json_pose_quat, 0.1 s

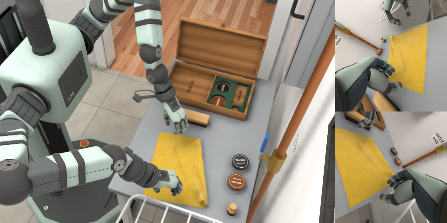R 499 -187 76, -3 -3 -100, 84 55 -4, 30, tips 13 18 105, 17 61 105, 3 61 105, -10 61 102. L 447 34 74, -4 3 -100, -87 49 4, 31, tips 13 -18 104, 18 -61 105, 4 -61 105, -11 -61 102. Base. Camera 659 -640 1049, -20 59 -78, 94 33 1
{"right": {"position": [0.499, -0.187, 0.076], "rotation": [0.005, -0.476, -0.879, 0.018], "gripper": 0.030, "thumb": [0.013, 0.018, 0.105], "index": [0.017, 0.061, 0.105], "middle": [0.003, 0.061, 0.105], "ring": [-0.010, 0.061, 0.102]}, "left": {"position": [0.447, 0.034, 0.074], "rotation": [0.008, 0.507, -0.862, -0.021], "gripper": 0.031, "thumb": [0.013, -0.018, 0.104], "index": [0.018, -0.061, 0.105], "middle": [0.004, -0.061, 0.105], "ring": [-0.011, -0.061, 0.102]}, "base": [0.000, 0.000, 0.000]}

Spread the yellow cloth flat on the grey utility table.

{"right": {"position": [0.460, -0.187, 0.069], "rotation": [-0.001, -0.437, -0.899, 0.005], "index": [0.018, 0.061, 0.105], "middle": [0.004, 0.061, 0.106]}, "left": {"position": [0.423, 0.035, 0.068], "rotation": [0.000, 0.472, -0.881, -0.012], "thumb": [0.012, -0.017, 0.104], "middle": [0.004, -0.060, 0.105], "ring": [-0.010, -0.061, 0.102]}}
